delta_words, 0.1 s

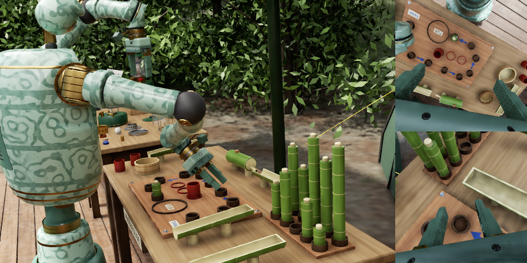R 27 526 1476, 65 70 -30, -42 1 -91, 45. L -214 181 1708, 0 100 0, -55 0 84, 110. Base. Camera 660, -2 23 97, 100 8 0

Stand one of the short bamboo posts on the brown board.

R right 39 down 6 near 50 ccw 3 L right 0 tipaway 0 B500500500
